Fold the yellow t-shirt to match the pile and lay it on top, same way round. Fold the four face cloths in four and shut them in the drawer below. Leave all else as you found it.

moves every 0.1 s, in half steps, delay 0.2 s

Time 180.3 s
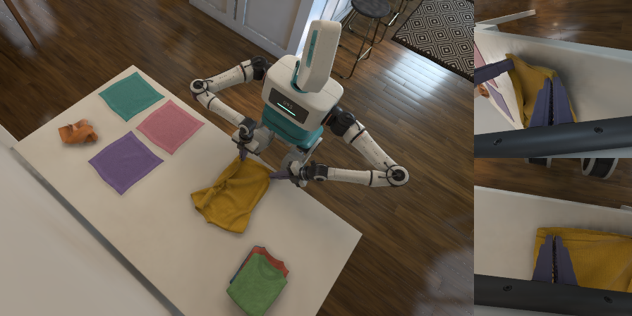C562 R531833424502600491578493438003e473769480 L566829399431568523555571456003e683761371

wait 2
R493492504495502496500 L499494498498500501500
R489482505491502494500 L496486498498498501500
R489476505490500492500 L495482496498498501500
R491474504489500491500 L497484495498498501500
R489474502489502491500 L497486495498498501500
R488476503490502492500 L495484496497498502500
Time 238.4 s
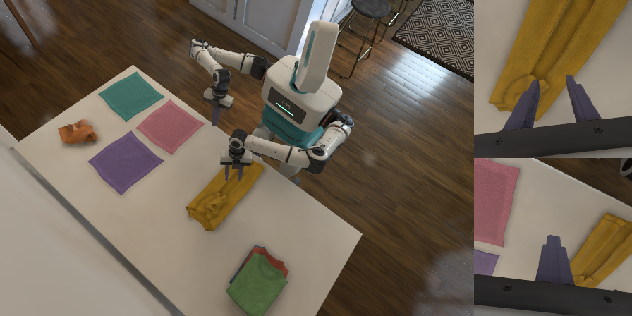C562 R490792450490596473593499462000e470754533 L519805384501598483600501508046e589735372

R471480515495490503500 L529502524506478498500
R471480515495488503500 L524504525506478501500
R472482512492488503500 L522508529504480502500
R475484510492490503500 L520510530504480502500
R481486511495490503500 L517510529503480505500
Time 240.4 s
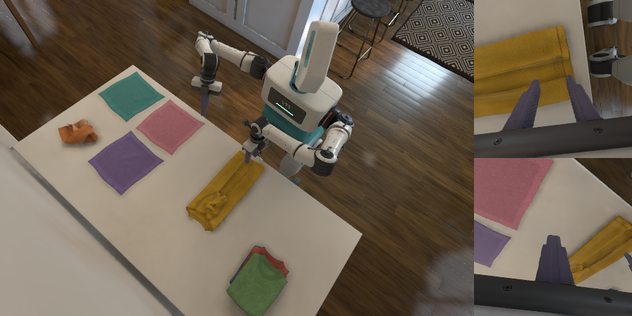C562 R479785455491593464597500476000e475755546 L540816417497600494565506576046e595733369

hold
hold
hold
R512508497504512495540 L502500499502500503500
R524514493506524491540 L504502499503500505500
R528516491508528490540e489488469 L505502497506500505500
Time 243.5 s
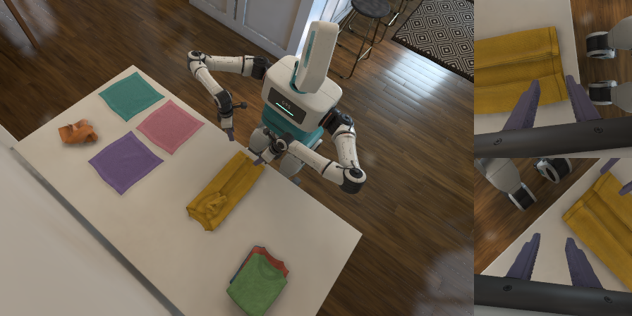C562 R516808441523597493493494400044e468756512 L549818414470594516562507578046e626742356

R525520480495528489500 L505500497503500505500
R527520479493528490500 L505500497505500504500
R527522479493528490500 L505502497506500505500
R524522479495528489500 L506500498504500507500
R523520480495528489500 L507500496503500505500
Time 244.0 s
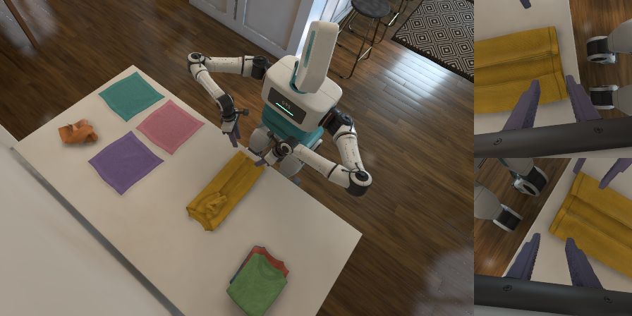C562 R524814435529594481466491406044e468761513 L550818413466592520562506578046e633745355

R524520481496528491500 L505502497503500505500
R522520483496528491500 L506504498503500505500
R518520483495526489500 L505506497503500505500
R512522489496516493500e502508503 L502512499
R508522494 L502518499
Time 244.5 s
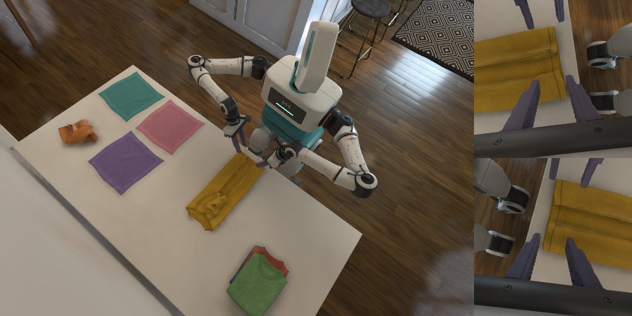C562 R530820430531590469441493419044e468765514 L552819412461589523562507578046e640748354

R503520498500500500500 L502524499
R500522500 L500526500
R500520500 L500526500
R500520500 L500526500
R500520500 L500526500
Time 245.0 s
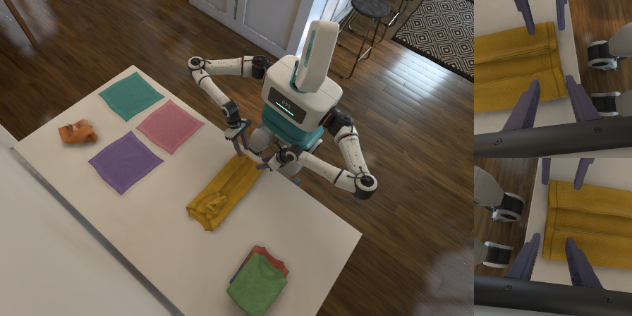C562 R531826428532589467438493422044e468768513 L552825412461589523562507578046e639751354

R500520500 L500524500
R500512500 L500514500
hold
hold
hold
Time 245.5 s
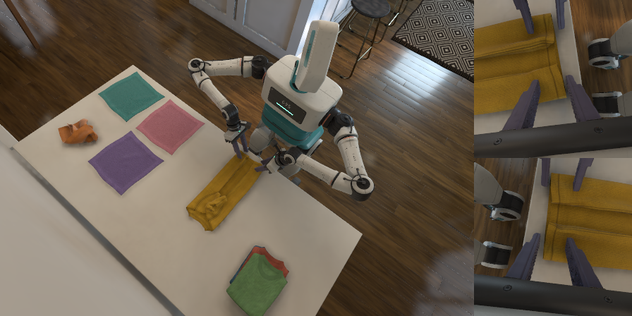C562 R531830428532589467438493422044e468769513 L552830412460589523562507578046e638754354

hold
R500502500 L500504500
R500504500 L500506500
L500506500
R500502500 L500506500
R500502500 L500506500
R500504500 L499506498
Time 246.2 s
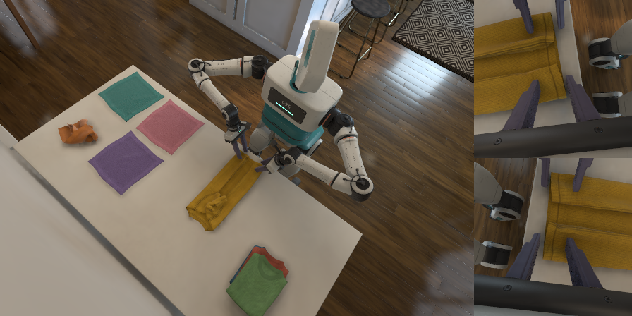C562 R531831428532589467438493422044e468770513 L552832412460589523562507578046e638755354

L499506498
R500502500 L500506500
R500502500 L500506500
L500506500
R499502498
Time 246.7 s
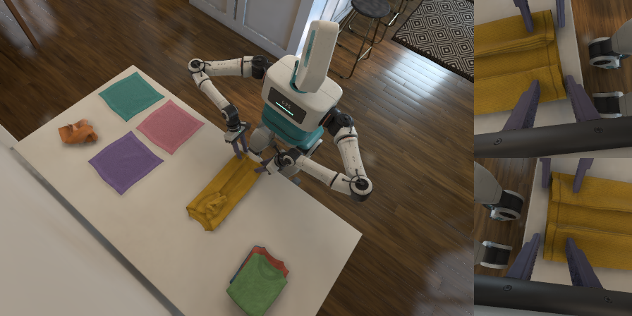C562 R531832428532589467438493422044e469770514 L552833412460589523562507578046e638756354

R499504498 L500504500502500499500
L500506500
hold
hold
R500502500
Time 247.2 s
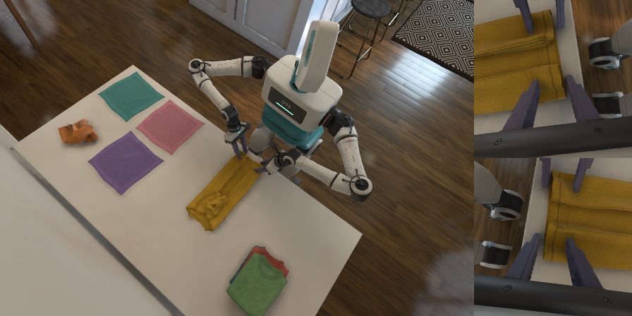C562 R531832428532589467438493422044e469770513 L552833412460589524562507578046e638756354

R500504500 L500504500500502500500
R499506498
hold
R500504500
R500506500
R500506500500500500496 L502506499499500498494
R499506498 L499506498
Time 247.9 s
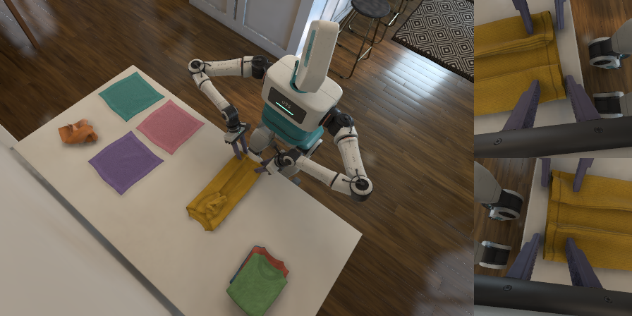C562 R531833428531589466438493422044e469771514 L552833412460589524563507578046e638756354

R496506498500500500492 L497506495500500500490
R495506496498500501500 L496504493
R496506498499500503496 L497504495498500501496
R495506496 L497504495
R497506495500500500496 L498506497497500499496
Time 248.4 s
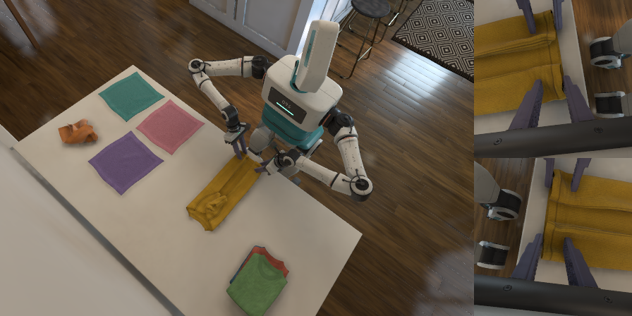C562 R531833428531589465438491422032e469771514 L551833411459588523563509578032e638756354

R494504495498502501500 L497504495
R495504496498502501496 L498504494498500501496
R495504496499500503500 L497506495
R496504498498500504496 L498506497498500501496
R497504495 L497506495497500502500
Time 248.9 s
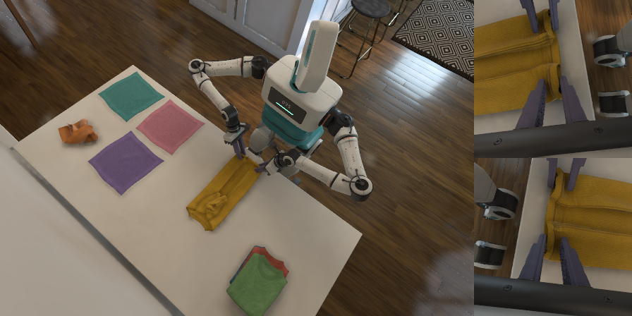C562 R530833427529588464438489422024e469771514 L550833410458588521563511577024e638756354

R496504498497500502496 L498504494496500501496
R495504496497500502500 L496506493496498501500
R496504498498500504496 L497506495495498503495
R495504496496500505500 L497506495495500503500
R498504497493500504493 L497506495495500503494
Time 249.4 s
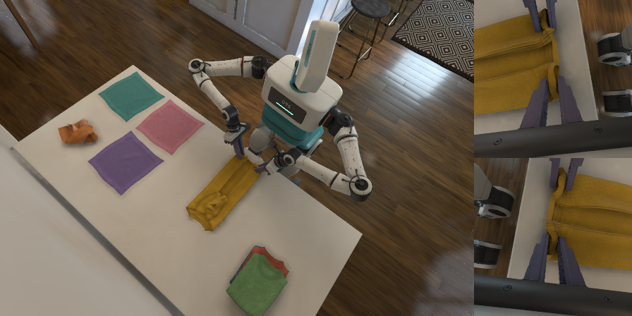C562 R529833426527588461438484423013e469771514 L549833409456588518562516577013e638756354

R496504498495502503494 L496506493495500503493
R496506498498502504500 L499506496497500502500
hold
hold
hold
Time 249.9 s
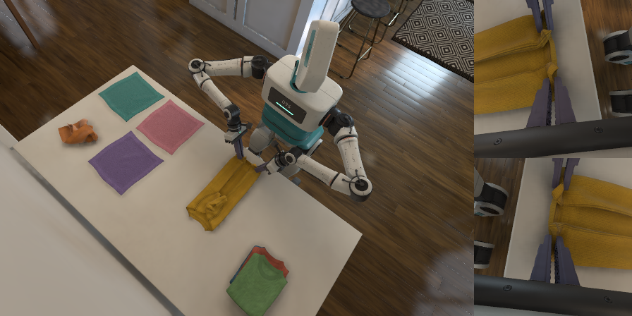C562 R529833425524587457439479424007e469772515 L549833409453587515562521576007e638757354

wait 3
L501508497
hold
hold
R496494498502500499500 L498496494
R495482496503500498500 L496484493501498497500
R494474495503500498500 L494474495502498496500
R496472493503498498500 L497472495
R496472493 L496472493501500497500
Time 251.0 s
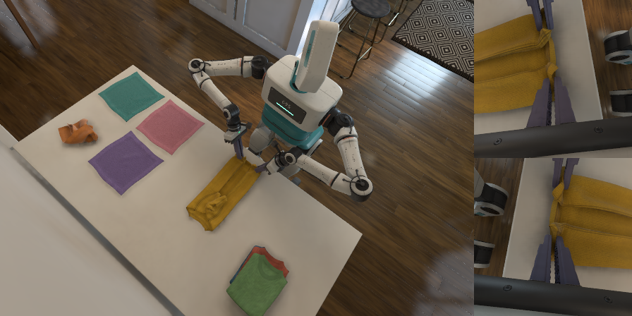C562 R528830424525587458438481424006e468770514 L548831408454587515561519577006e638755354

R494472492503500498500 L493472490501500497500
R492472488 L490472490503500498500
R490474485503500498500 L488472486503500498500
R489472483503500498500 L488472482503500498500
R488472482503500498500 L488472482503500498500
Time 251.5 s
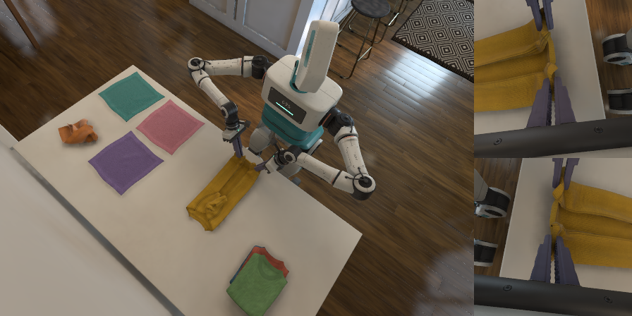C562 R526822422526588461439484423006e468766511 L546823405456588516562516577006e639751354

R488474482505500497500 L488472482503500498500
R488472482 L486474483505500497500
R485472481502500496500 L485474481
R486472483502500496500 L487472480503500498500
R488474482503500498500 L488472482503500498500
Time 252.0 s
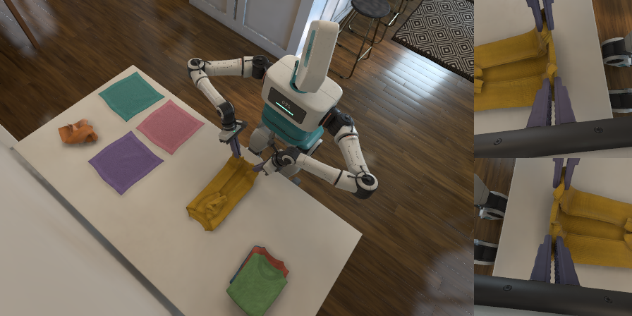C562 R523815417529589464438488422006e468763507 L543815400458589520562512578006e638748354

R488474482503500498500 L488472482503500498500
R487472480503500498500 L488472482502500496500
R486474483503500498500 L487474485502500496500
R493484490 L490486490
hold
